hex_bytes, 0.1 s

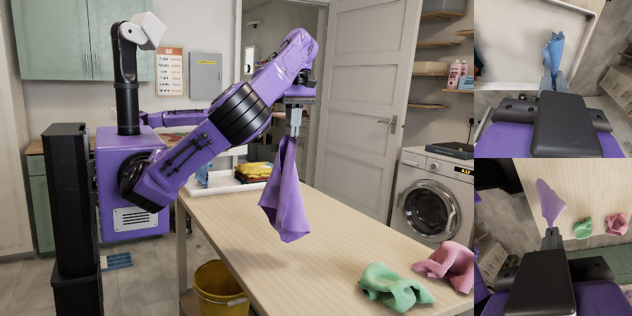R 149 137 846, -1 100 0, 92 1 38, 2. L -140 385 1470, -19 98 -8, -90 -20 -39, 10. Base. Camera 1357, 1 24 97, 100 -2 0

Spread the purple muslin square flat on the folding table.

8468117DE800800800FFF7FF8017F2800800800F15800800800
